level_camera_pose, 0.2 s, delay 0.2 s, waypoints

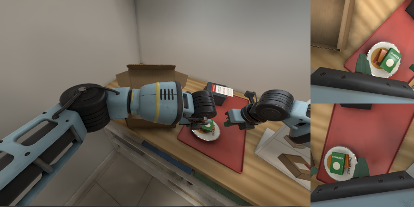R 330 432 300, -7 94 34, 100 7 -1, 0. L 154 437 302, 8 94 33, 100 -7 -2, 0. Base. Head 0 45. Camera 493, 0 71 71, 100 0 0
R583608325493594534600507499000 L539609326508594533600493498000 B500500500 E500500

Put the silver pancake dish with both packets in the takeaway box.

R583610325493594534600508499000 L539611326508594534600492497000 B500501500 E498500
